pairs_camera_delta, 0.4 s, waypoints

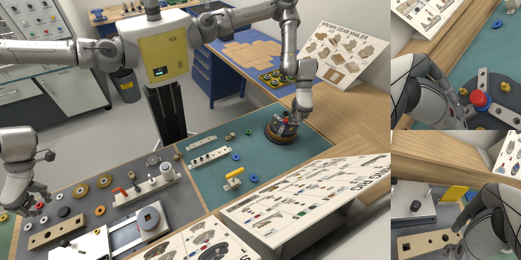R -495 245 575, 7 66 75, -28 73 -62, 10, tips 16 33 135, 17 71 136, 7 47 81, -11 43 71. L 467 -50 844, 6 69 72, 8 -72 69, 0, tips 18 -41 123, 19 -62 124, 7 -47 73, -11 -44 65. Camera 732, -6 -66 -75

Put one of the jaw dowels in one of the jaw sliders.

R: position x=+0 y=+0 z=+0 grip=+1 thumb thumb_x=+0 thumb_y=+0 thumb_z=+0 index index_x=+0 index_y=+0 index_z=+0 middle middle_x=+0 middle_y=+0 middle_z=+0 ring ring_x=+0 ring_y=+0 ring_z=+0 | L: position x=+0 y=+2 z=+2 rotation rx=-1.5 ry=-0.4 rz=+0.5 grip=+1 thumb thumb_x=+0 thumb_y=-3 thumb_z=-1 index index_x=+1 index_y=+3 index_z=-1 middle middle_x=+0 middle_y=+0 middle_z=+0 ring ring_x=+0 ring_y=+0 ring_z=+0
